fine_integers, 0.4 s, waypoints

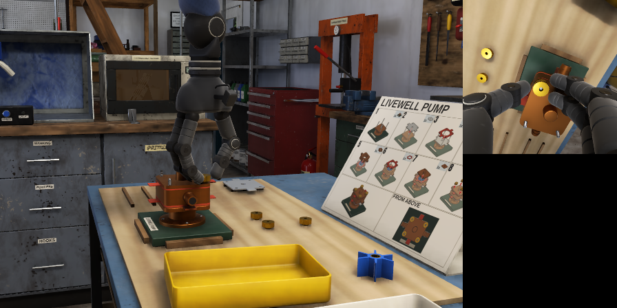R 584 -24 136, 1 0 -100, -99 -12 -1, 27, tips 0 -26 176, 15 24 178, -15 24 178. Base. Camera 152 -927 331, 47 87 -16, 88 -47 1
58400,-2385,13592,-23464,20812,-45,2722,0,-2563,17643,1517,2406,17781,-1517,2412,17752,0,0,0

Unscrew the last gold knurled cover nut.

58218,-2505,13565,-13848,28151,-21,2725,0,-2586,17648,1517,2416,17775,-1517,2423,17747,-1,0,3
